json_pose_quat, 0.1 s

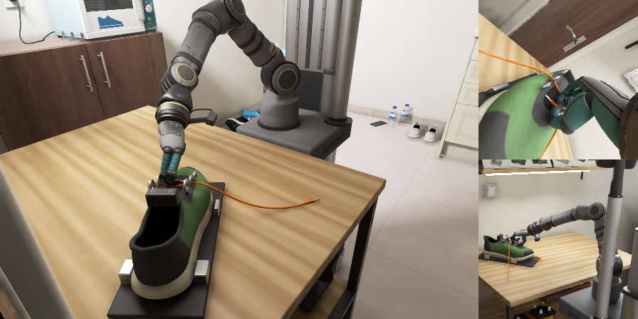R 624 135 888, 37 8 -92, 64 70 32, 4, tips 15 27 89, 15 52 91, 6 37 62. Base. Camera 893 537 1193, -66 -57 -48, -64 77 -4
{"arm": {"position": [0.624, 0.135, 0.888], "rotation": [0.162, 0.370, 0.909, 0.109], "gripper": 0.004, "thumb": [0.015, 0.027, 0.089], "index": [0.015, 0.052, 0.091], "middle": [0.006, 0.037, 0.062]}, "base": [0.000, 0.000, 0.000]}

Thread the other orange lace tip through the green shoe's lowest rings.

{"arm": {"position": [0.625, 0.135, 0.887], "rotation": [0.161, 0.370, 0.909, 0.108], "gripper": 0.000, "thumb": [0.015, 0.031, 0.090], "index": [0.015, 0.048, 0.091]}}
